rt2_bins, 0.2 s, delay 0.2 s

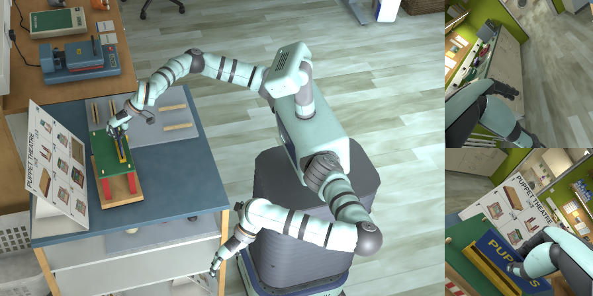R 693 -154 232, 11 -6 -99, 99 6 10, 1, tips 13 31 104, 17 44 106, 4 45 105. L 462 403 203, 0 0 -100, -91 -42 0, 81, tips 13 10 103, 18 -89 104, 3 -90 105. Base. Camera 720 1164 1525, -20 -66 -72, -96 27 3

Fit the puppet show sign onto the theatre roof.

0 128 128 128 128 128 128 255 128 128 128 128 128 128 128 128 128 128 128 128 128 128 128 0 128 128 128 128 128 128 128 128 128 128 128 128
